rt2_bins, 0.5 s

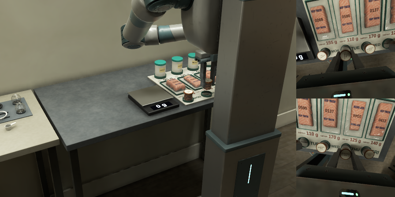R 316 -326 72, 0 0 -100, 9 -100 0, 43. L 297 -118 73, 0 0 -100, 9 -100 0, 42. Base. Camera -921 709 761, 81 -35 -47, -40 -92 -1

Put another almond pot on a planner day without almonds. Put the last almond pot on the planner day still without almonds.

0 129 128 107 128 128 128 186 128 128 105 128 128 128 187 128 128 128
